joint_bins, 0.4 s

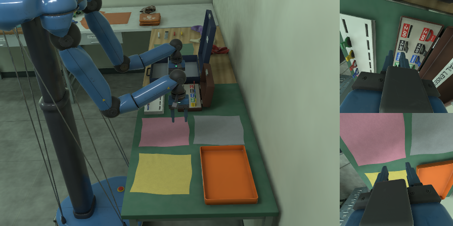R joints -18 13 98 0 -111 -72, 489 -79 141, 0 1 -100, 100 1 0, 50. L joints 22 12 92 0 -104 68, 480 378 102, 1 1 -100, 100 0 1, 20. Torso joints 805. Base. Camera 505 -1400 1070, -4 83 -56, 100 1 -5

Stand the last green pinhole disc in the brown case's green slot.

128 128 127 128 128 128 135 139 91 174 128 119 117 54 128 128 128 128
